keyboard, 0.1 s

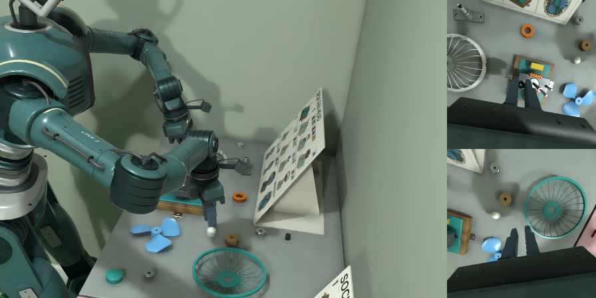R 29 770 1111, 16 99 6, 38 0 -93, 15. L -38 761 1393, 31 95 -4, -13 0 -99, 13. Base. Camera 882, 4 46 89, 100 -8 0

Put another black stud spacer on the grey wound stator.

L> x13
